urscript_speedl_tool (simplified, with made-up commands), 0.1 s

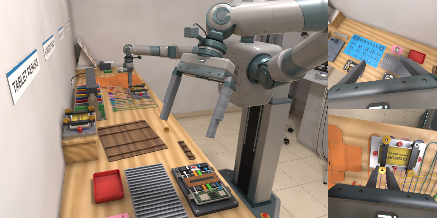R -257 540 1801, 0 100 0, 27 0 -96, 26. L 56 258 526, -32 88 -36, -75 0 66, 128. Base. Camera 1361, 0 39 92, 100 -1 0

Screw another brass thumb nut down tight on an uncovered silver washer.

right: speedl(in_tool([-0.001, 0.000, 0.000, -0.02, 0.08, 0.68]), a=5)
right: rq_move(222)
left: speedl(in_tool([0.000, 0.000, 0.000, 0.00, 0.00, 0.00]), a=5)
left: rq_move(0)
set_base([0.000, 0.000, 0.00])
